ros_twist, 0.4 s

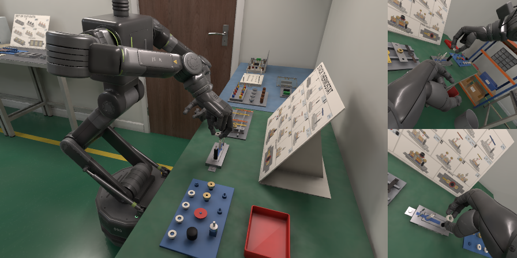R 507 -301 96, 1 -5 -100, 99 -12 1, 12, tips 15 32 124, 24 59 125, 6 59 126, -10 41 59, -22 40 53. L 367 -153 70, -42 -88 -21, -90 43 0, 19, tips 15 -23 125, 15 -71 125, 6 -44 74, -10 -40 66, -21 -39 60. Base. Camera 628 -962 491, -25 83 -50, 95 30 1

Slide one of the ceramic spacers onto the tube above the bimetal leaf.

right_twist: {linear: {x: 0.010, y: 0.051, z: -0.051}, angular: {x: -0.02, y: 0.01, z: 0.16}}
right_gripper: {position: 0.000}
right_thumb: {thumb_x: 0.000, thumb_y: 0.000, thumb_z: 0.000}
right_index: {index_x: 0.000, index_y: 0.000, index_z: 0.000}
right_middle: {middle_x: 0.000, middle_y: 0.000, middle_z: 0.000}
right_ring: {ring_x: 0.000, ring_y: 0.000, ring_z: 0.000}
right_little: {little_x: 0.000, little_y: 0.000, little_z: 0.000}
left_twist: {linear: {x: 0.001, y: 0.001, z: 0.000}, angular: {x: 0.00, y: 0.00, z: 0.00}}
left_gripper: {position: 0.020}
left_thumb: {thumb_x: 0.000, thumb_y: 0.000, thumb_z: 0.000}
left_index: {index_x: 0.000, index_y: 0.000, index_z: 0.000}
left_middle: {middle_x: 0.000, middle_y: 0.000, middle_z: 0.000}
left_ring: {ring_x: 0.000, ring_y: 0.000, ring_z: 0.000}
left_little: {little_x: 0.000, little_y: 0.000, little_z: 0.000}
cmd_vel: {linear: {x: 0.000, y: 0.000}, angular: {z: 0.000}}
